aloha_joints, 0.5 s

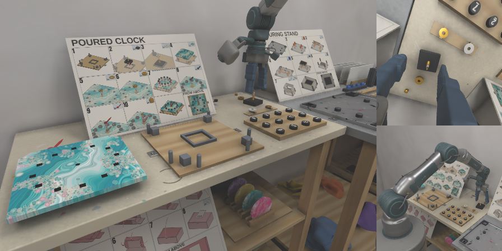R joints 32 56 73 6 53 -24, 611 -338 50, 2 9 -100, 21 97 9, 68. Torso joints 212. Base. Camera 253 497 280, 57 -72 -39, -79 -62 -2
[0.558, 0.971, 1.274, 0.105, 0.925, -0.412, 0.76, 0.212, 0.000, 0.000, 0.000]

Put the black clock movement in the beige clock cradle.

[0.559, 1.027, 1.284, 0.121, 0.854, -0.455, 0.76, 0.212, 0.000, 0.000, 0.000]
